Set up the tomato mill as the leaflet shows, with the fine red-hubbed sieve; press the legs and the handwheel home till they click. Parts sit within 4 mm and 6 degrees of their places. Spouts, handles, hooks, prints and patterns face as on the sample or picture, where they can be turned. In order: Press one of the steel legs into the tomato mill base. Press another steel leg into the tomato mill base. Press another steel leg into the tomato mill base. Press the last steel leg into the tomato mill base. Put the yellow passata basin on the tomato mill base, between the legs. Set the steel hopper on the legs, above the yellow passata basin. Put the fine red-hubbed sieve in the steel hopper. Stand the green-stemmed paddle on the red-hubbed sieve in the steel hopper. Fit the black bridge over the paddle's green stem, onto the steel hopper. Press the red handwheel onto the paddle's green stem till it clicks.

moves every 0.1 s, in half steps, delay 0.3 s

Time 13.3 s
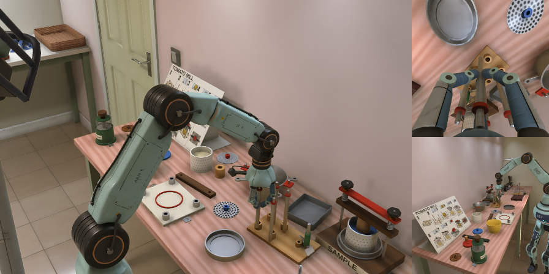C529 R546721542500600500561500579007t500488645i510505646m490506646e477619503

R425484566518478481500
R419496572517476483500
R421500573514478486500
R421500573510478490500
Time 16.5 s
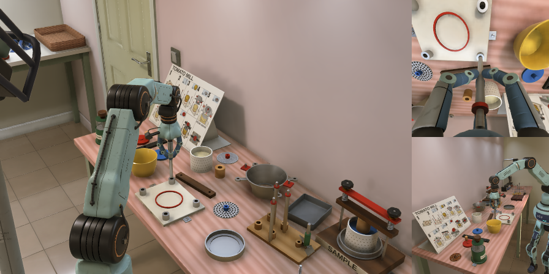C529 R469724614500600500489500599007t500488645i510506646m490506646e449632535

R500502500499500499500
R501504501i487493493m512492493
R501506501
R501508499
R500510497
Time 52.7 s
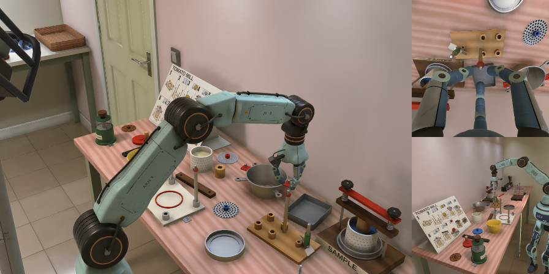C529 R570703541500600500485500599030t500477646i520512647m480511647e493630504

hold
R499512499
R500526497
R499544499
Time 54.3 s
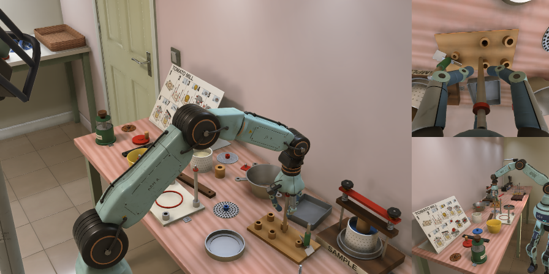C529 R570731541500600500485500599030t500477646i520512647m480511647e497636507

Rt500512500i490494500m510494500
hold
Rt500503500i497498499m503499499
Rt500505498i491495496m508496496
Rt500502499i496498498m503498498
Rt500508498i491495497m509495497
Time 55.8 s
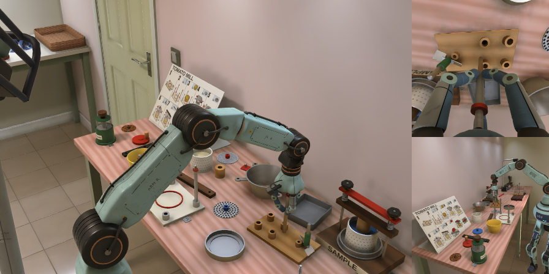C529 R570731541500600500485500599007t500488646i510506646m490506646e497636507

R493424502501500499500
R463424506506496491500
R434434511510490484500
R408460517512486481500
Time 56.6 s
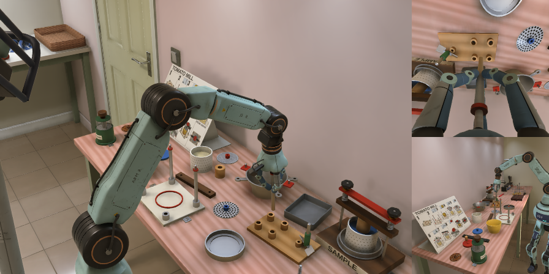C529 R554710544512599509477494597007t500488646i510506646m490506646e479619501

R391500520504482496500
R394502520503484500500
R394502520500484503500
R396506522496484504500
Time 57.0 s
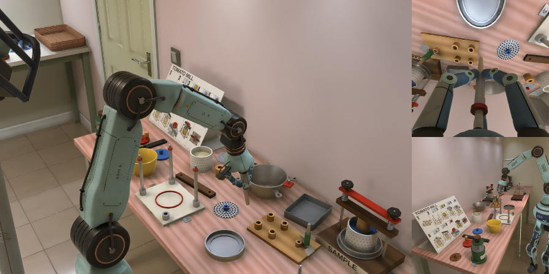C529 R528710549520596518462491592007t500488646i510506646m490506646e455607493

R394512523493482507500
R399518522490482510500
R399522522489484512500
R401528521486484512500
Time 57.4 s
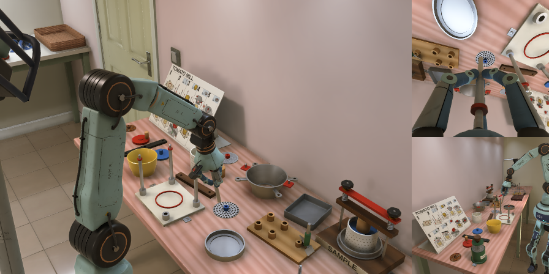C529 R508711553517597519453492588007t500488646i510506646m490506646e446604490

R404532521485484513500
R411532520485486513500
R423530520485488513500
R442524514487490510500
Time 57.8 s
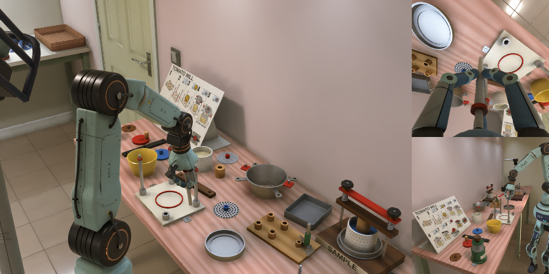C529 R482718557507599510441496581007t500488646i510506646m490506646e442604491

R461518509492494509500
R482508505496496504500
R494502503t500510495m515494492
R500500500
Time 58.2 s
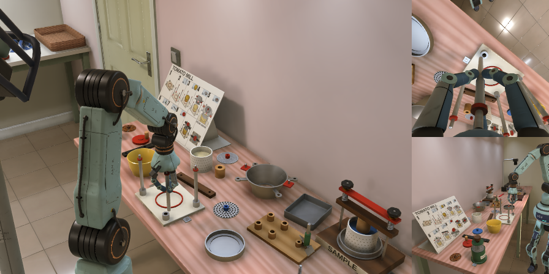C529 R469723560500600501436500577007t500488646i510506646m490506646e442606497

hold
hold
hold
R500500500
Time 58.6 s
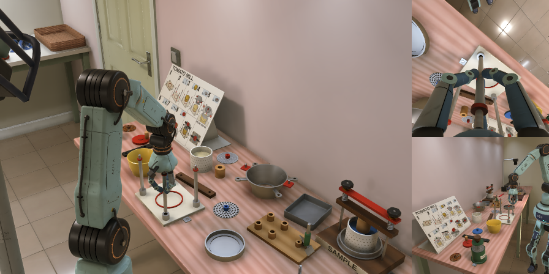C529 R468723560500600500435500576007t500488646i510506646m490506646e442606498

R499504499
R497508500500500497500
R497508500
R497508500
R499508499
R499508499
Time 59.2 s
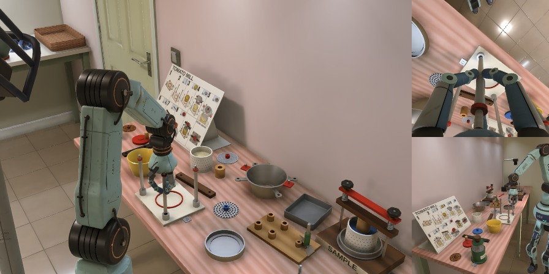C529 R468724560500600500435500576007t500488646i510506646m490506646e442607498

R500508500
R500510500
R500510500
R500508500
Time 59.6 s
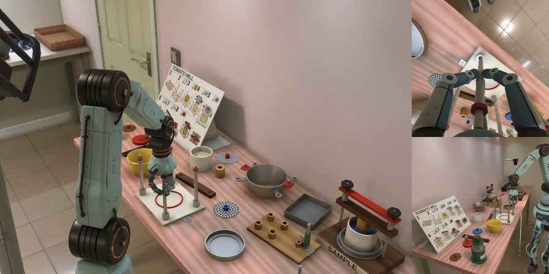C529 R468726560501600500435501576007t500488646i510506646m490506646e442607499

R500508500
R500510500
R500510500
R500506500
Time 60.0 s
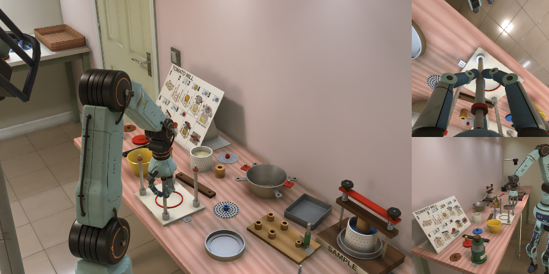C529 R468728560501600500435501576007t500488646i510506646m490506646e443607500

R500502500
hold
hold
R500506500t500505498i493496497m507496496
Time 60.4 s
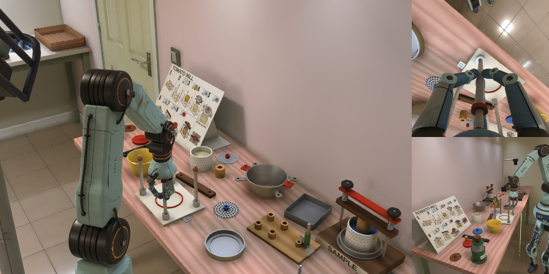C529 R468730560501600500435501576007t500488646i510506646m490506646e443608502

R500514500t500499500i499500500m501500500
R499516499i501501500m499501500
R500522497499500499500t500499500
R500524500
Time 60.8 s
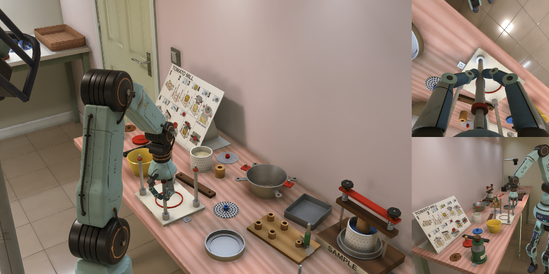C529 R468731560501600500435501576007t500488646i510506646m490506646e443608502

R500518500
R499518499
R500522497
R501522499m500499500
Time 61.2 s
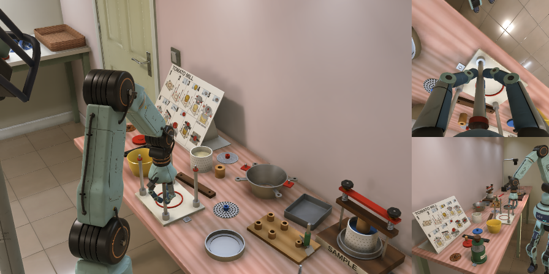C529 R468734560502600500435501576011t500487646i511507646m489507646e444609504

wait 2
R499510499t500490500i508504500m492504500
R499500499t500488500i510505500m490505500
Rt500490500
R501502499t500497500i504502501m496502501
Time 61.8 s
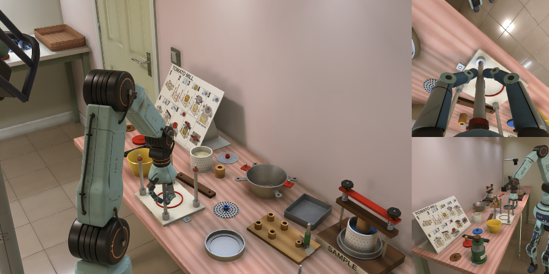C529 R468735560502600500435501576011t500487646i511507646m488507646e444609505

hold
hold
R499502499
hold
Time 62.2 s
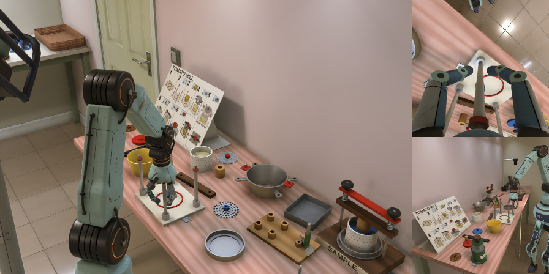C529 R468734560502600500435501576031t500476646i520512647m479512647e444609504

hold
R500486500t500494500i505503500m495503500
R500466500t500482500i516509500m485509500
R500440500t500472500i525515500m475515500
R500420500t500465500i532519500m468519500
R500404500t500462500i535520500m465520500
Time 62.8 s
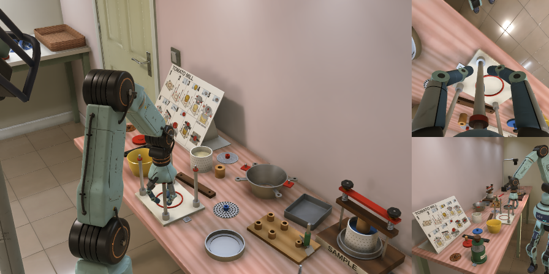C529 R468733560502600499435501576032t500476646i521512647m479512647e444609504

R499396504501500501500t500471500i527515499m473515499
R495398517506498500500t500485500
R488404536508496497500t500494500
R478430563514494497500t500497499
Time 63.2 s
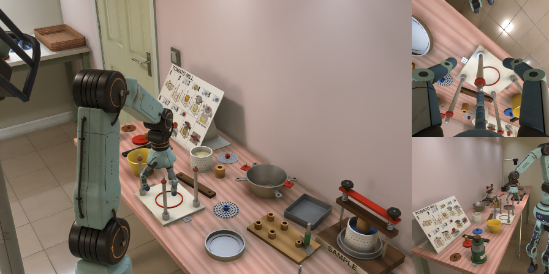C529 R467713560502600500435501576119t500432648i558534648m442534648e439604490

R470458585523490497500
R466482595523488497500t500500499
R465490600520488497500
R465494602517488497500
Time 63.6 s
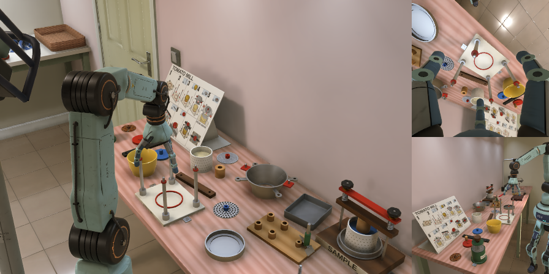C529 R464695570503599509432495573141t500421647i568539647m432539647e437603487

R465496605516488498500
R464500607511488500500
R464506604508488500500
R466522601507488498500
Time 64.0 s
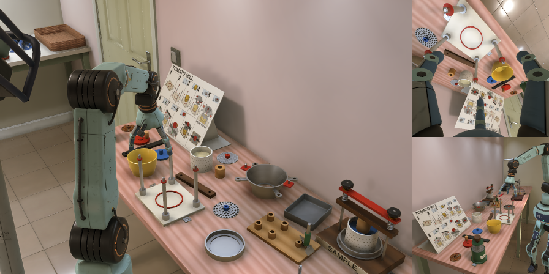C529 R456693592504597523426488566141t500421646i568539647m432539647e438606498

R466538598504490499500
R469556592503490500500
R472568584503490500500
R476578574501492499500
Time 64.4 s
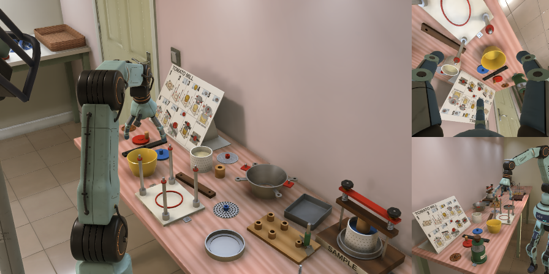C529 R449694611503596528421485559141t500421646i568539647m432539647e438612511

R479586568499492499500
R481586560500492500500
R485578547500494500500
R492562528
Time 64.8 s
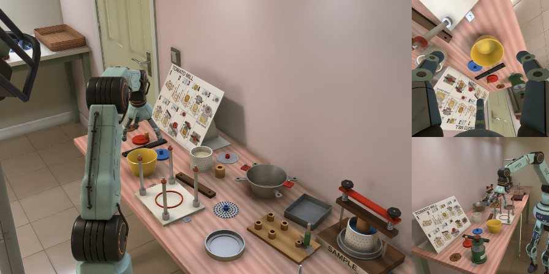C529 R443707630502596528417486554141t500421646i568539647m432539647e437624529

R496544513
R499522504
hold
R500502500
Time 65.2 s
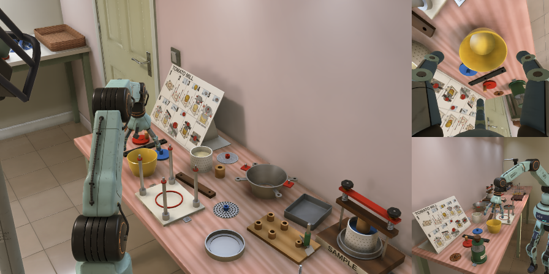C529 R440723640501596527415487550141t500421646i568539647m432539647e436637541

hold
hold
hold
R497512500
R496524501
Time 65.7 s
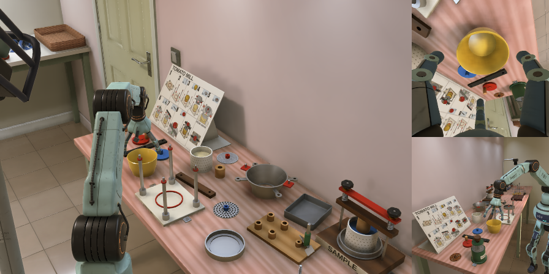C529 R439726641501596528415486550141t500421646i568539647m432539647e436638542

R494528503
R494528503
R496530501
R500536500
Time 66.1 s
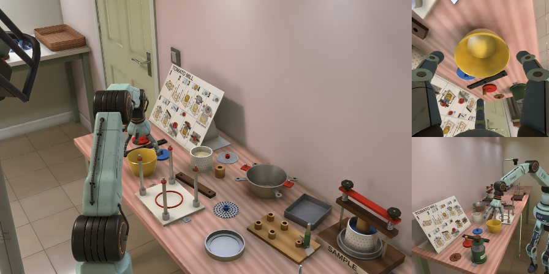C529 R439730641501596527415487550141t500421646i568539647m432539647e436640543

R500550500
R500558500
R500554500
R500538500
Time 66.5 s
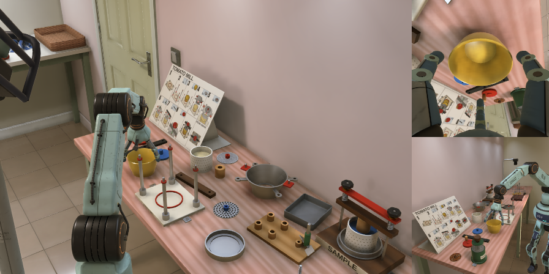C529 R438739641501596527415487550141t500421646i568539647m432539647e436643545

R501520499
hold
hold
hold
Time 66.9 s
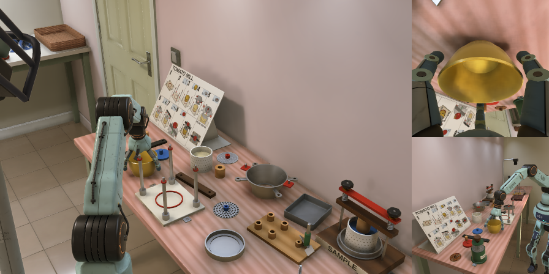C529 R438747641501596527415487550141t500421646i568539647m432539647e436647547

hold
R500500503t500513500i490495500m510494500
R500500506
Rt500511500i490495500m510495500
Rt500506500i491495499m509495499
Rt500496501i501500500m510495500
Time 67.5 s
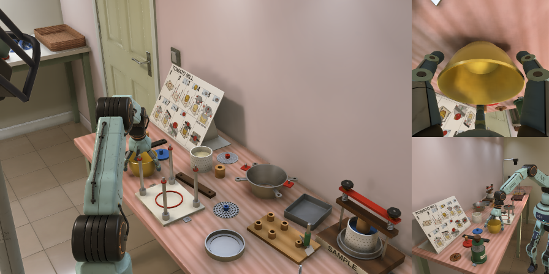C529 R438747642501596527415486550137t500423647i567538647m433538647e436647548

Ri498498501m502499501
Rt500504502i489492502m507496502
Rt500514502i478487501m516491501
Rt500517501i476486500m521488499
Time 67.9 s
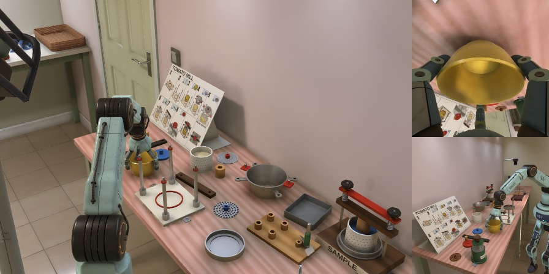C529 R438747642501596527415487550116t500430647i559534647m447530647e436647548

Rt500515501
hold
hold
hold
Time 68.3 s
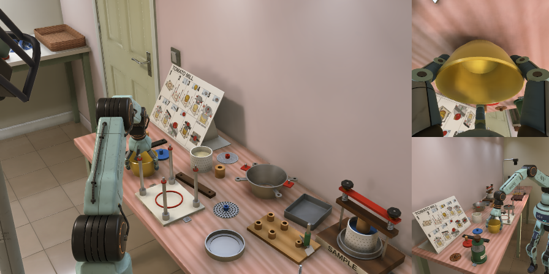C529 R438747642501596527415486550110t500433648i556532647m449529647e436648548

R500482500
R500464500
R501436499
R501414493
R507398487501502501500
R512394479501504501500
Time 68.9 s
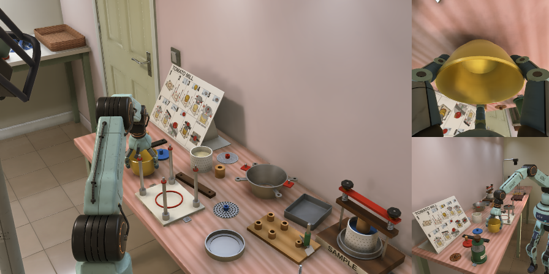C529 R438743642501596527415486550111t500433648i556532647m449529647e436644546

R516396469500506500500
R522400460501508499500
R527404451503512500500
R532410444501512501500
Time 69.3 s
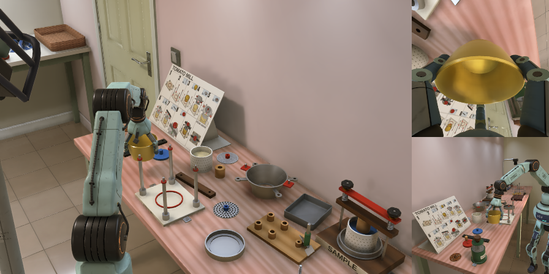C529 R440721639501596528416485552111t500433648i556532647m449529647e437633537

R534416439500514500500
R538422431500514500500
R541432426499516501500
R544440420499518501500
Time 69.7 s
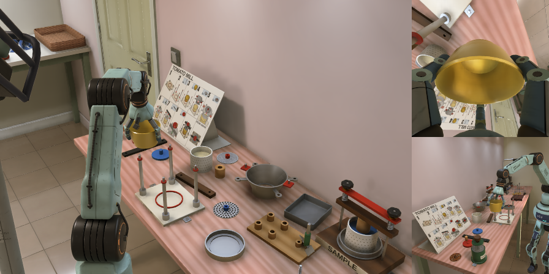C529 R445704629503595530420484558111t500433648i556532647m449529647e438623527

R548464413497520500500
R549492411497520500500
R547526417497518500500
R543554424496516499500
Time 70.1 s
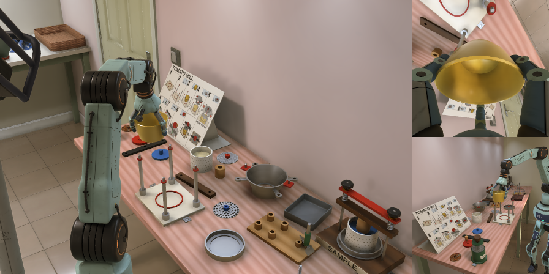C529 R455689614506595530428483567111t500433648i556532647m449529647e439612511

R534566439496514499500
R526564453496512499500
R516550469
R510536479497504500500
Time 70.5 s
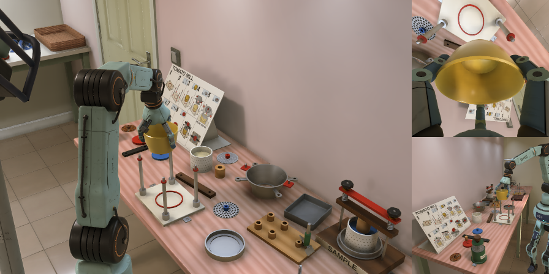C529 R466696594510596527438485577111t500433647i556532647m450529647e440606498

R504516490
hold
hold
hold
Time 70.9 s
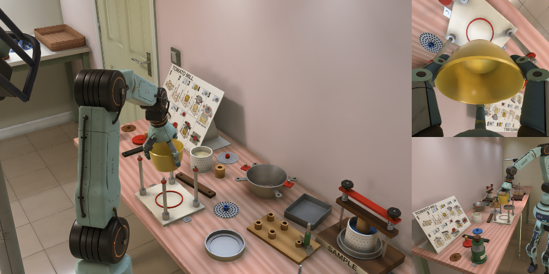C529 R469707588511596525442486580111t500433647i556532647m450529647e440607499

hold
R500514500
R500532500499500501500
R500552500
R500568500i478486500m517489500
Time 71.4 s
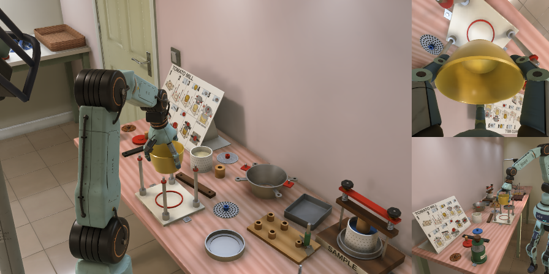C529 R469707588512596525442486580111t500433647i556532647m450529647e440607499

R499580499
R499578499
R499578499
R499572499
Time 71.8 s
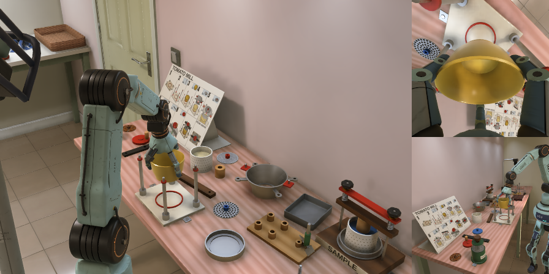C529 R469721588511596524442487581111t500433647i556532647m449529647e443610507

R500558497
R500538500
R500516500
hold
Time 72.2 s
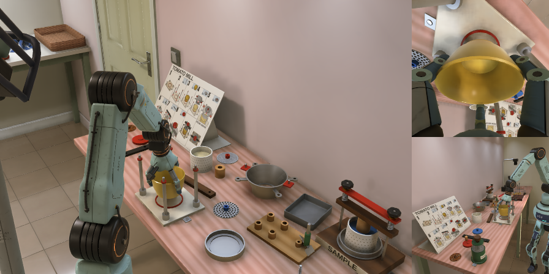C529 R469738588511596524442487581111t500433647i556532647m449529647e445616516

R500496497
hold
hold
hold
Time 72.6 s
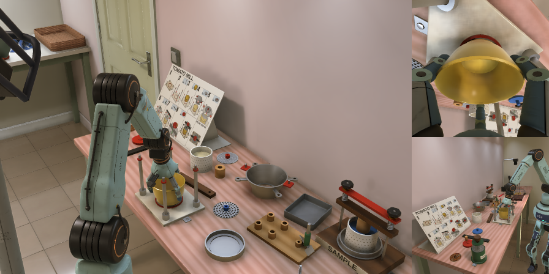C529 R469742588511596524442486581111t500433647i556532647m449529648e445617518

R500498500
R499500501
R499502501
R499504499
R499506499
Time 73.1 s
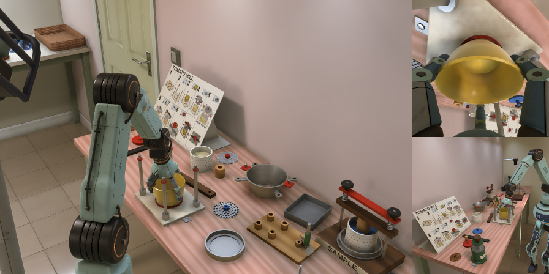C529 R469742588511596524442486581111t500433647i556532647m449529648e445617518

R499506499
R500504500
R500504500
R500504500
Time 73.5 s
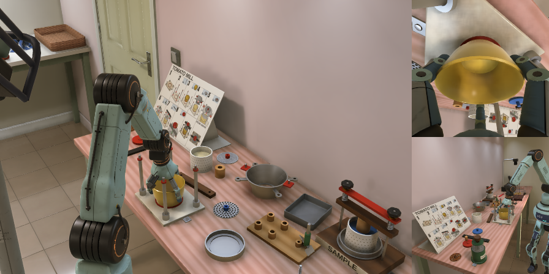C529 R469744588511596524442486581111t500433647i556532647m449529647e446618519

R500496500
R500496500
R500498500
hold
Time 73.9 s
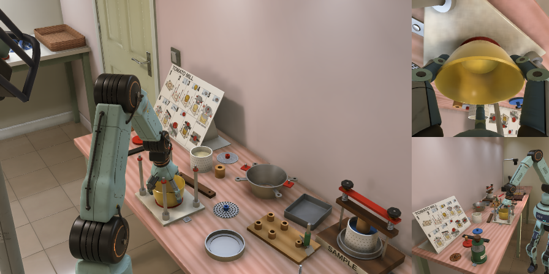C529 R469744588511596524442486580111t500433647i556532647m449529647e446618520

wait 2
R500500500t501513501i482488500m515491500
Rt500505501i492495501m506496501
Rt500499500i501500500m499500500
Rt500497500i502501500m498501500
Rt500496500i504502500m496502500
Rt500492500i510506500m487508500
Rt500491499m486508499
Rt500496499i504503499m490506499
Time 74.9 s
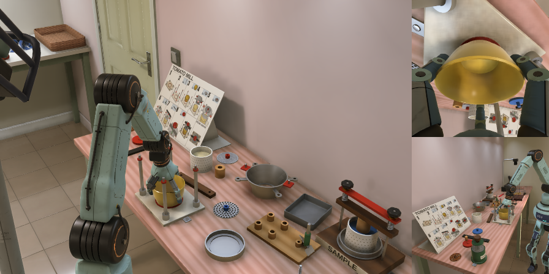C529 R469744588511596524442486581115t500430647i558533647m448530647e446618520

Rt500501500m497502499
hold
hold
Rt500501500
